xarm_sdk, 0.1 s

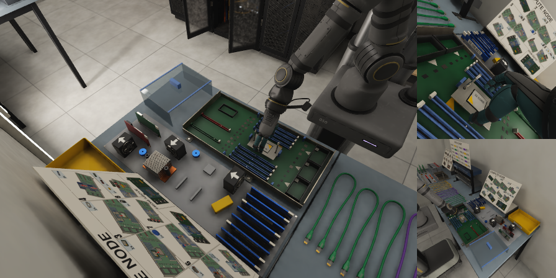R 388 -152 36, 1 3 -100, 100 1 1, 61, tips 13 2 105, 18 74 106, 3 77 105. Base. Camera 824 6 684, -42 -40 -81, -63 77 -5
arm.set_servo_cartesian([388.1, -151.9, 36.3, 179.2, -1.7, 90.6])
arm.set_gripper_position(643)
arm.move_thumb(13.1, 2.1, 104.5)
arm.move_index(17.7, 74.4, 105.6)
arm.move_middle(3.1, 76.8, 105.0)
base.move(0.0, 0.0, 0.0)

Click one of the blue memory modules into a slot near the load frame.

arm.set_servo_cartesian([389.1, -152.0, 89.2, 179.3, -1.7, 90.5])
arm.set_gripper_position(637)
arm.move_thumb(13.1, 3.0, 104.5)
arm.move_index(17.7, 75.0, 105.6)
arm.move_middle(3.1, 75.8, 105.0)
base.move(0.0, 0.1, 0.0)
